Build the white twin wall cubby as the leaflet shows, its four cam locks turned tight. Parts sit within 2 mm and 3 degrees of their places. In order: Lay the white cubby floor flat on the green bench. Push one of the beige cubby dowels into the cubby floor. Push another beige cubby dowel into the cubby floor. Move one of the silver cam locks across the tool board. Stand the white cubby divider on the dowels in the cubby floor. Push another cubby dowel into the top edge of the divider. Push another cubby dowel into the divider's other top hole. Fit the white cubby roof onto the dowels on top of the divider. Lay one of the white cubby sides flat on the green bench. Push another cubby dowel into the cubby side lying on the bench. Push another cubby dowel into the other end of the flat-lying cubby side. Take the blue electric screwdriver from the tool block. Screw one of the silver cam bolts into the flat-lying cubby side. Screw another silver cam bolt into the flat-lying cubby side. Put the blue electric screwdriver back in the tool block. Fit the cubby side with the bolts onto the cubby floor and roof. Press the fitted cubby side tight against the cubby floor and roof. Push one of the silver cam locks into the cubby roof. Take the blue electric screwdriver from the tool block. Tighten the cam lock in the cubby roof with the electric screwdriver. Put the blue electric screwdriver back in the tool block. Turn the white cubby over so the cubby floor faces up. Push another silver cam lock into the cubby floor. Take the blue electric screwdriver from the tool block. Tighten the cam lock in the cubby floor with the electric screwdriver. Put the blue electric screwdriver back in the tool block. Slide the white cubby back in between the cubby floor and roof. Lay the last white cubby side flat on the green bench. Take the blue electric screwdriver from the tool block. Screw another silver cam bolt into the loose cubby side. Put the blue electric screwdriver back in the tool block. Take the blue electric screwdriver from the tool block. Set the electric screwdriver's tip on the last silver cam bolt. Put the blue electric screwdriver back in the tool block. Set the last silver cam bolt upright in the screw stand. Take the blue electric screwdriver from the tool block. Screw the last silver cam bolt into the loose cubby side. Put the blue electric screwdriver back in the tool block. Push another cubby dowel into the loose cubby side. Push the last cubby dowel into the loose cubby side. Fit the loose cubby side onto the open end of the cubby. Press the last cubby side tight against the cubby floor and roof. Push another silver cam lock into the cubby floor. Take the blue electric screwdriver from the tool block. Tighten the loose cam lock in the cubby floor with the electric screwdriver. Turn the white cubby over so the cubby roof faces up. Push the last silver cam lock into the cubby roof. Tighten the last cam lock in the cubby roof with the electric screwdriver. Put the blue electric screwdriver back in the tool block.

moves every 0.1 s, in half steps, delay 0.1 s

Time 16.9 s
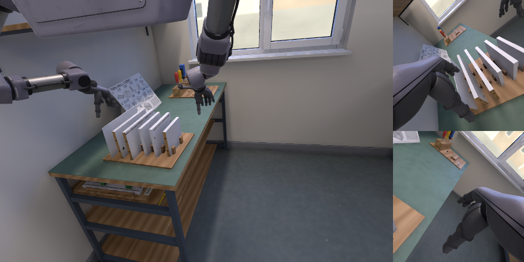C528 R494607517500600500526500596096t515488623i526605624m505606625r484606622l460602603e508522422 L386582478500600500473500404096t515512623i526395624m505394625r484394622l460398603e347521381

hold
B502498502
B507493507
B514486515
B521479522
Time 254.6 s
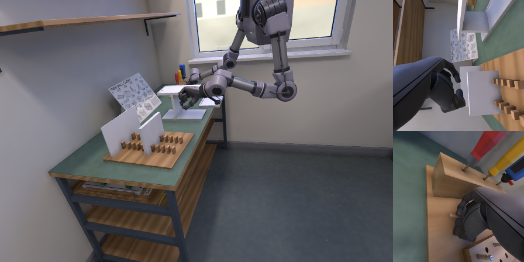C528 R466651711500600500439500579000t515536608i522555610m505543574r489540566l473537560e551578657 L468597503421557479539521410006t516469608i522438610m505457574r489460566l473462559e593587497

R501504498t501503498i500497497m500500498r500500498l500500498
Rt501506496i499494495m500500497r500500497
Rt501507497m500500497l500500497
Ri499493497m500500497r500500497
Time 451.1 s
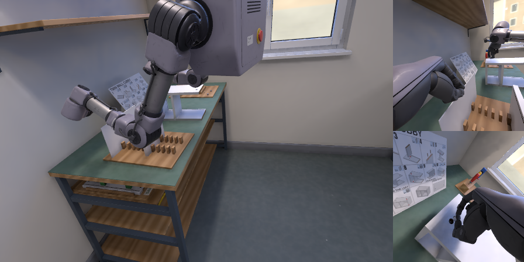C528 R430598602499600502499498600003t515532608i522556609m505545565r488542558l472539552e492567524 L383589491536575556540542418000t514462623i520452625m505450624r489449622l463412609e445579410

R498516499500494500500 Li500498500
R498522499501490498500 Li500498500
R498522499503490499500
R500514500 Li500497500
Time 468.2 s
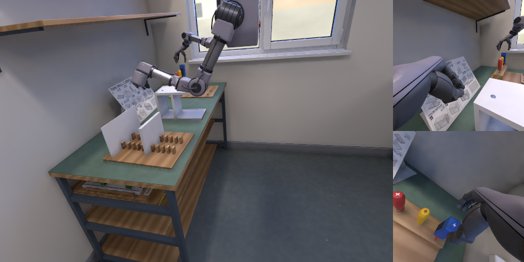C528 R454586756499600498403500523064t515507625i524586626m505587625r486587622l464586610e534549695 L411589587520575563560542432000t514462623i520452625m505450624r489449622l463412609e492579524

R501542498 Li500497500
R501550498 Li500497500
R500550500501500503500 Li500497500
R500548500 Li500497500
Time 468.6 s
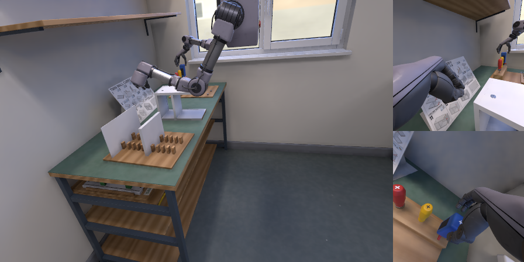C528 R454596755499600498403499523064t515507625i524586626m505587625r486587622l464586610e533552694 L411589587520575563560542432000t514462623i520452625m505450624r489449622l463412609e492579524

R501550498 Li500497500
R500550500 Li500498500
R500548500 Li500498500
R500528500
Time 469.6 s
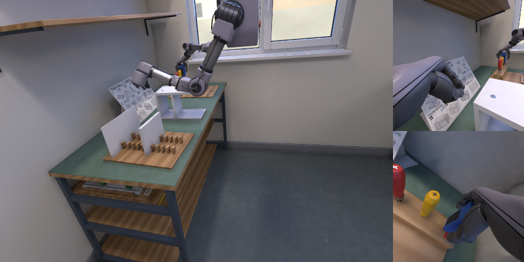C528 R454608755498600498403499523063t515508625i524586626m505586625r486586622l464586610e531553691 L411589587520575563560542432000t514462623i520452625m505450624r489449622l463412609e492579524

Rt500504500i500496500m500495500r500495500l501496500
Rt500504500i500495500m500495500r500495500l501496500 Li500497500
Rt500504500m500495500r500495500l501496500 Li500497500
Rt500499500i500499500m500499500 Li500497500
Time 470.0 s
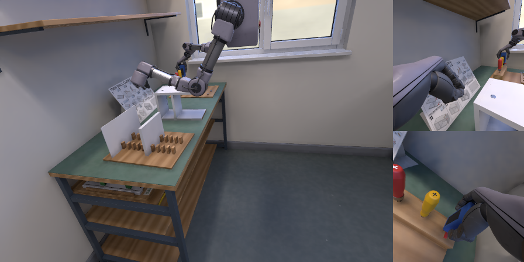C528 R454608755498600498403499523050t515514625i523579626m505579625r486580622l465580610e531553691 L411589587520575563560542432000t514462623i520452625m505450624r489449622l463412609e492579524

Rt500510499i500494499m500497499l500498500 Li500497500
Rt500501500i500498500m500498500r500499500l500500499 Li500498500
R500498500t500504500i500495500m500495500r500496500l501497500 Li500498500
Rt500497500i500501500m500496500r500495500l501496500
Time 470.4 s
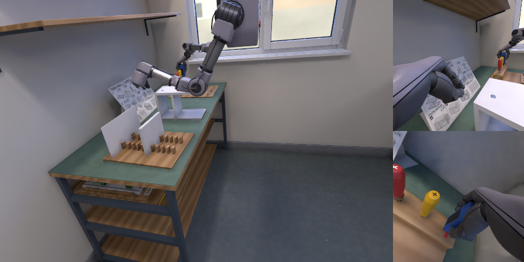C528 R454608755498600498403499523042t515519624i523575625m505576625r487577622l466578609e531553691 L411589587520575563560542432000t514462623i520452625m505450624r489449622l463412609e492579524

R500496500m500495500r500495500l501494500 Li500497500
R500496500i500501500m500498500r500495500l501495500 Li500497500
R499496502t501517497i499491499m500497499r500495500l501495500 Li500497500
R500496500t502532492i499483497m500494498 Li500497500
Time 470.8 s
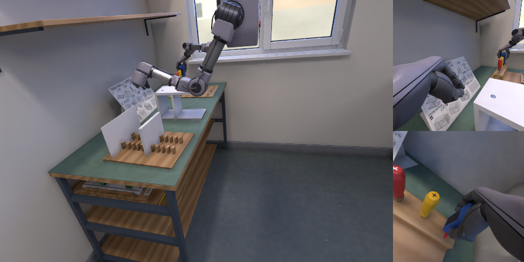C528 R454607755498600498403499523042t515516624i523575625m505572625r487571622l467571609e531553691 L411589587520575563560542432000t514462623i520452625m505450624r489449622l463412609e492579524

R500494500t504542485i498478494m500490496r500494498 Li500497500
R499492502t503538486m500489496r501492498 Li500498500
Rt504539485i498477493m500487496l500498500 Li500498500
R499496502
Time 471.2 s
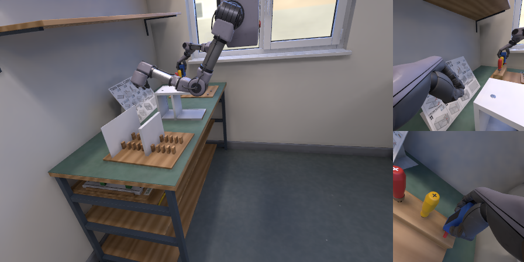C528 R454606755498600498403499523036t515522624i523572625m505572625r487571622l467569609e532553692 L411589587520575563560542432000t514462623i520452625m505450624r489449622l463412609e492579524

hold
Li500497500
Li500497500
Li500497500
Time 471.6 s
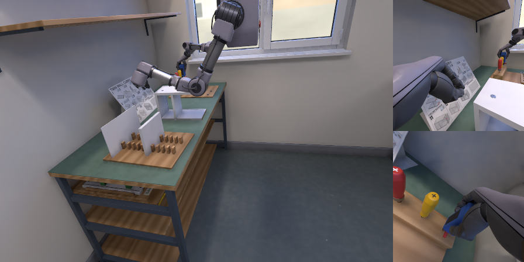C528 R454606755498600498403499523036t515522624i523572625m505572625r487571622l468567609e532553692 L411589587520575563560542432000t514462623i520452625m505450624r489449622l463412609e492579524

Li500497500
R500494500 Li500498500
R500476500 Li500498500
R499456502
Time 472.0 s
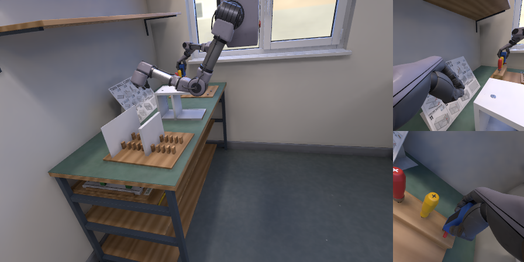C528 R454605755498600498403499523036t515521624i523572625m505572625r487571622l468567609e532553692 L411589587520575563560542432000t514462623i520452625m505450624r489449622l463412609e492579524

R499446502 Li500497500
R499444502 Li500497500
R500446500 Li500497500
R500446500 Li500497500
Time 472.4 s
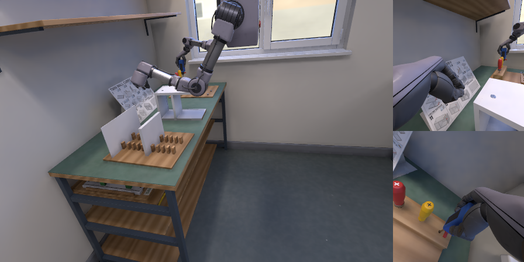C528 R454593755498600498403499523036t516521624i523572625m505572625r487571622l468567609e535552694 L411589587520575563560542432000t514462623i520452625m505450624r489449622l463412609e492579524

R499450502 Li500497500
R499458502 Li500498500
R500470500 Li500498500
R500482500
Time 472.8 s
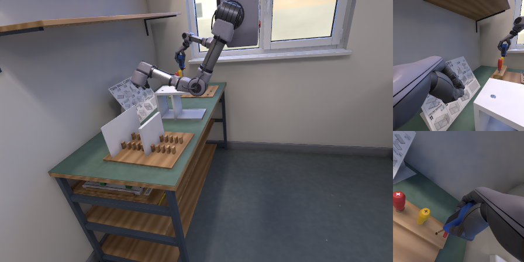C528 R454585755498600498403499523036t516521624i523572625m505572625r487571622l468567609e535550696 L411589587520575563560542432000t514462623i520452625m505450624r489449622l463412609e492579524

R499490502
Li500497500
Li500497500
Li500497500
Li500497500
Li500498500
Rt502539485 Li500498500
hold
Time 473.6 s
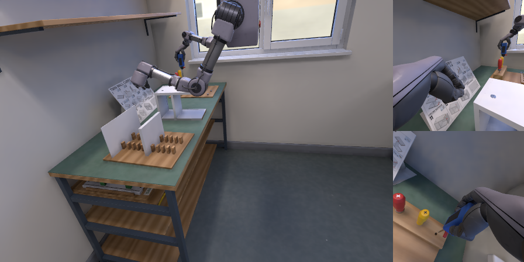C528 R454584755498600498403499523036t515521624i523572625m505572625r487571622l468567609e535549696 L411589587520575563560542432000t514462623i520452625m505450624r489449622l463412609e492579524

Li500497500
Li500497500
Li500497500
Li500497500
Li500497500
R499496502 Li500498500
Li500498500
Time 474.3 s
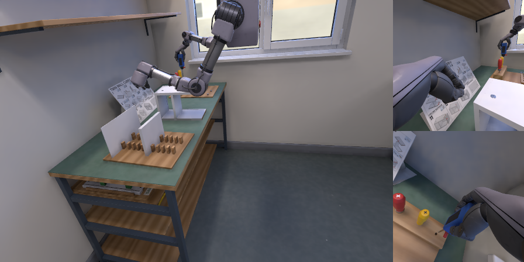C528 R454584755498600498403499523036t514521624i523572625m505572625r487571622l468567609e535549696 L411589587520575563560542432000t514462623i520452625m505450624r489449622l463412609e492579524

hold
hold
R500460500 Li500497500
R500420500 Li500497500
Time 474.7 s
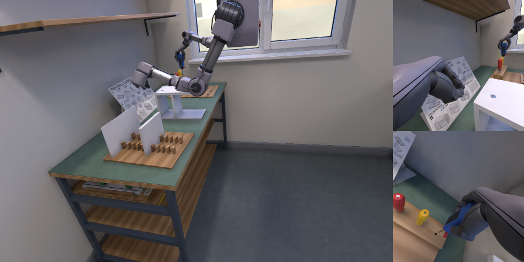C528 R454581755498600498403499523036t514521624i523572625m505572625r487571622l468567609e535549697 L411589587520575563560542432000t514462623i520452625m505450624r489449622l463412609e492579524

R498400504 Li500497500
R499404502t504539485 Li500497500
R500406500 Li500498500
R500404500 Li500498500
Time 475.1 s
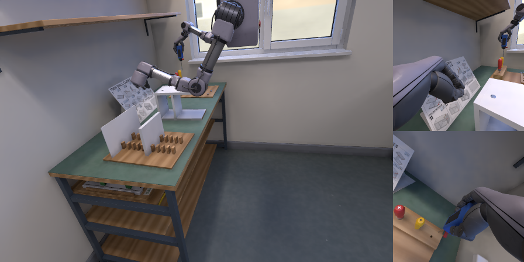C528 R454561755498600498403499523036t515521624i523572625m505572625r487571622l468567609e533542700 L411589587520575563560542432000t514462623i520452625m505450624r489449622l463412609e492579524

R500402500
R500410500 Li500497500
R500446500 Li500497500
Li500497500
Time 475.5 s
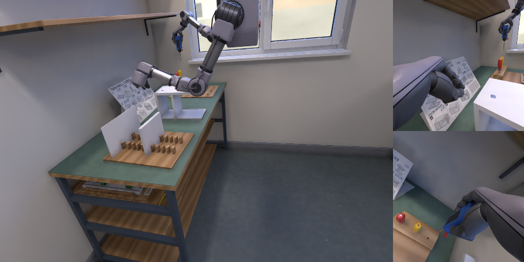C528 R454544755498600498403499523036t515521624i523572625m505572625r487571622l468567609e528534701 L411589587520575563560542432000t514462623i520452625m505450624r489449622l463412609e492579524

Li500497500
Li500498500
Li500498500
B497505500
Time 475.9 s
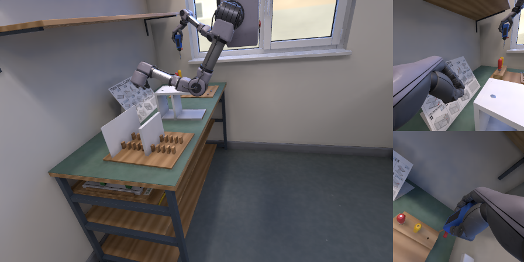C528 R454544755498600498403499523036t515521624i523572625m505572625r487571622l468567609e528534701 L411589587520575563560542432000t514462623i520452625m505450624r489449622l463412609e492579524

Li500497500 B490512500
Li500497500 B483521499
R502500496 Li500497500 B477529499
Li500497500 B471537499
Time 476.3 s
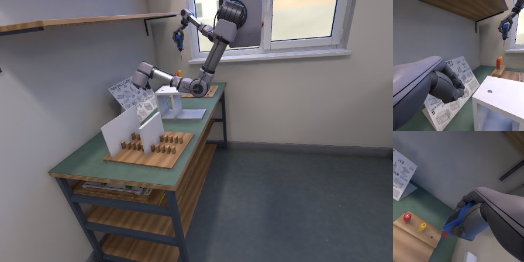C528 R459544746498600498403499523036t515521624i523572625m505572625r487571622l468567609e532534691 L415589578520575563560542431000t514462623i520452625m505450624r489449622l463412609e496579515

Li500498500 B467542499
Rt505539485r501491497 Li500498500 B463547499
B460551498
R500498500 Li500497500 B458553498
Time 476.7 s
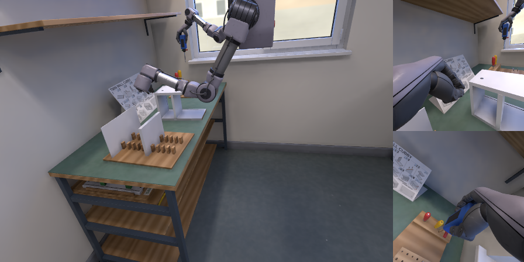C528 R469544723498600498403499523036t516521624i523572625m505572625r487570622l468567609e542534668 L425589555520575563559542431000t514462623i520452625m505450624r489449622l463412609e506579492

Rr500493498 Li500497500 B458553498
Li500497500 B459552499
Li500497500 B461550499
Li500498500 B464546499
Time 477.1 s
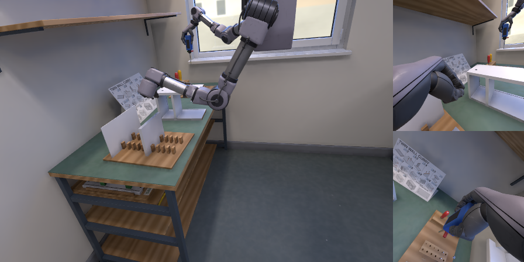C528 R481544697498600498403499524036t516521624i523572625m505572625r487570622l468567609e553534642 L436589529521575563559542431000t514462623i520452625m505450624r489449622l463412609e516579466

Li500498500 B468540499
B473533499
Li500497500 B479526499
Li500497500 B486518499
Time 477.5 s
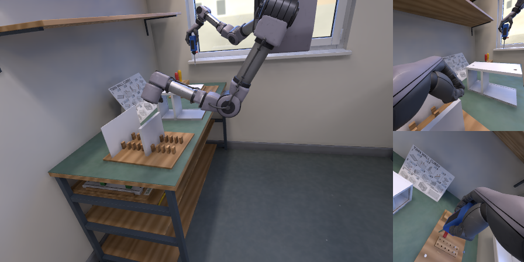C528 R489544680498600498403499524036t516521624i523572625m505572625r487570622l468567609e561534625 L443589512521575563559542431000t514462623i520452625m505450624r489449622l463412609e524579449

Li500497500 B493509500
Li500497500
Li500497500
Li500498500
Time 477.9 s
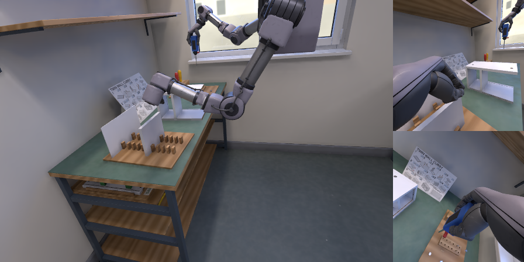C528 R490544678498600498403499524036t516521624i523572625m505572625r487570622l468567609e562534622 L444589510521575563559542431000t514462623i520452625m505450624r489449622l463412609e525579446

Li500498500
hold
hold
R473500467 Li500497500
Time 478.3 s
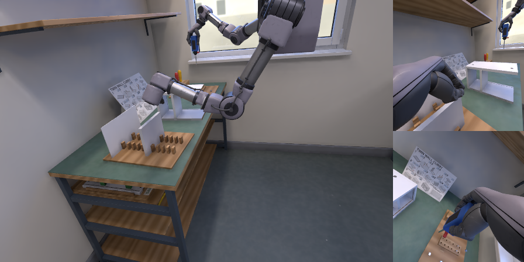C528 R490544678498600498403499524036t516521624i523572625m505572625r487570622l468567609e562534622 L444589510521575563559542431000t514462623i520452625m505450624r489449622l463412609e525579446

R447504435 Li500497500
R435508417t502539485 Li500497500
R435506417 Li500497500
R436504419501502498500 Li500498500
